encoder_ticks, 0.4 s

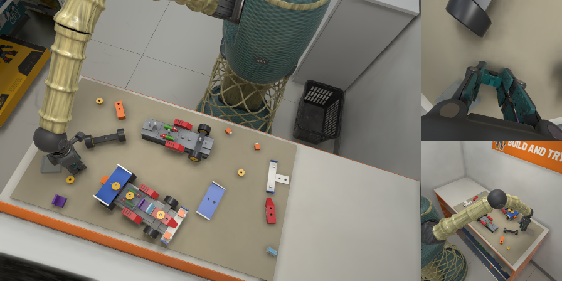R joints 134 29 -5 85 -22 -46 29, 780 -557 35, 0 0 -100, 63 78 -1, 33. Torso joints 603. Base. Camera 1020 -96 1083, -42 -1 -91, -26 96 11
3571,2381,1986,3019,1793,1526,2383,33,603,0,0,2048

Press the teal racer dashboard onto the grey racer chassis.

3604,2389,1995,3024,1768,1496,2340,0,604,0,0,2048
